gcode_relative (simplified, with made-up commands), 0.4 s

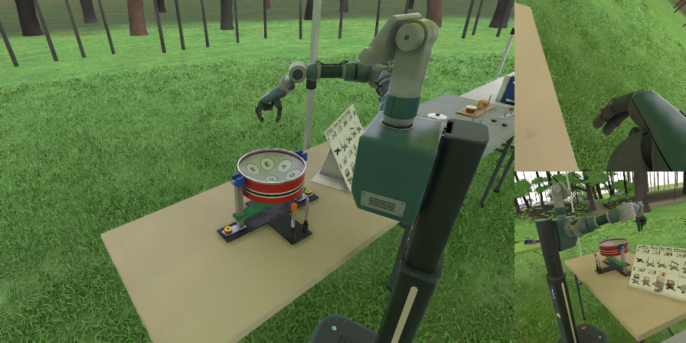R 579 -302 327, 2 1 -100, 92 38 2, 50, tips 15 14 124, 24 79 126, 6 79 126, -10 40 66, -21 39 60. Base. Camera -30 781 822, 45 -72 -52, -85 -52 -1

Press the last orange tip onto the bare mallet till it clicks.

G91 G1 X34.1 Y-54.2 Z-39.0 A0.4 B-2.5 C-23.7 S49.5
